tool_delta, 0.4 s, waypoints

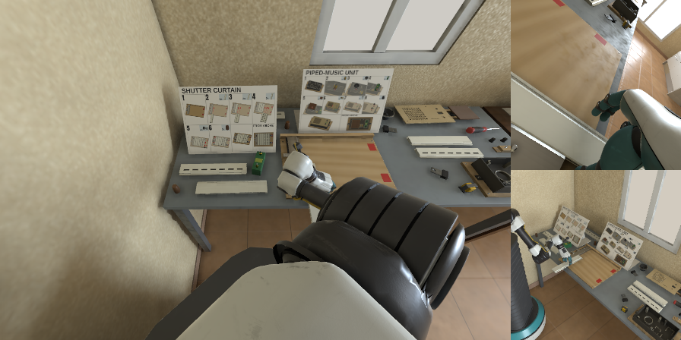R 241 712 415, 2 100 1, 100 -2 4, 72, tips 15 3 125, 24 90 126, 6 91 125, -10 40 63, -22 39 57. Base. Head -42 54. Camera 1542, 0 81 58, 100 0 0

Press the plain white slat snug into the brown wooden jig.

R432508486484519461500t500500500i500500500m500500500r500500502l501500502 B500500500
